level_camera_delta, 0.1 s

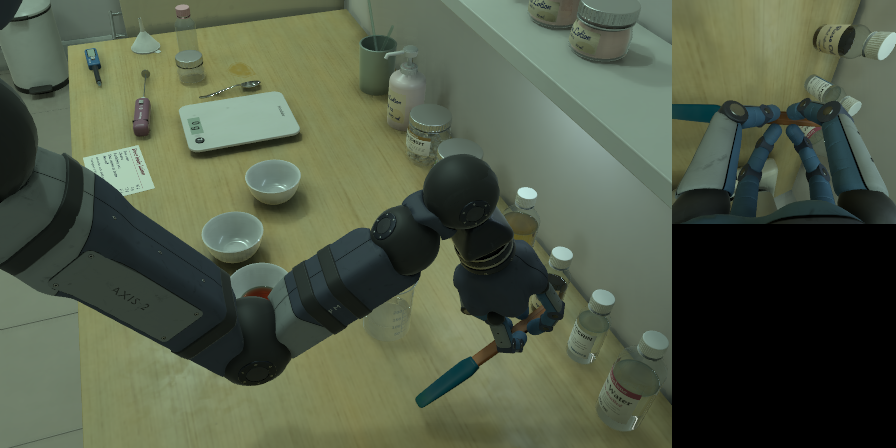R 226 612 508, 42 90 10, 86 -36 -36, 17, tips 0 -17 145, 17 -2 144, -2 16 144, -16 1 144. Base. Camera 723, 0 66 75, 100 0 0

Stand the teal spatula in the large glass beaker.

R494492501502500492485t500502499i496502498m501496498r504499498 B500500500
